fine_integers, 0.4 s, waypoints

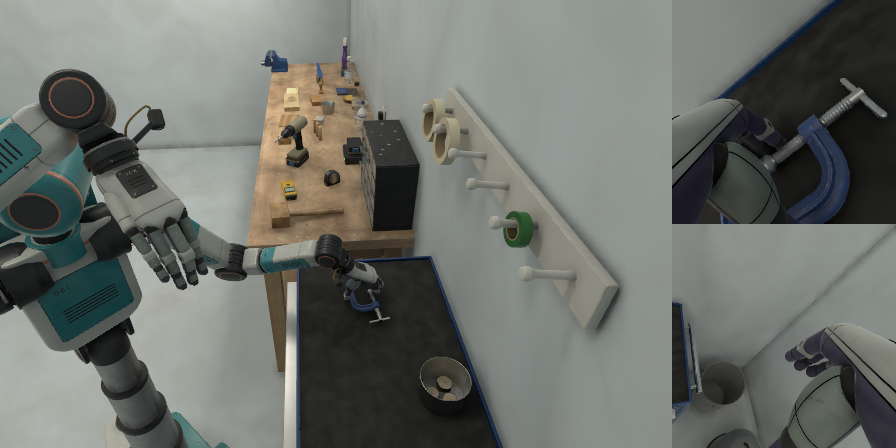R 448 54 594, 0 0 -100, 100 0 0, 93, tips 15 -10 122, 21 103 119, 4 105 123, -13 105 119, -28 101 98. L 377 608 14, 0 1 -100, -62 -79 -1, 74, tips 15 6 122, 21 -80 123, 4 -85 123, -12 -83 120, -28 -81 107. Camera 920 -143 988, -53 60 -60, 76 66 -1
44792,5359,59422,-22214,-22197,-1,9310,1482,-972,12204,2128,10338,11906,393,10507,12291,-1256,10536,11947,-2838,10149,9843,37738,60791,1430,-29638,10214,45,7351,1509,569,12243,2121,-8049,12310,394,-8514,12322,-1247,-8341,11987,-2806,-8102,10659

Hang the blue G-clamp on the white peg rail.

44828,5383,59410,-22216,-22198,-3,9310,1481,-970,12204,2128,10337,11907,393,10506,12291,-1256,10535,11947,-2838,10148,9844,37744,60801,1331,-29676,10227,55,5632,1618,-2570,12197,2043,-6352,12180,393,-7539,12127,-1247,-7712,11984,-2795,-7981,10703
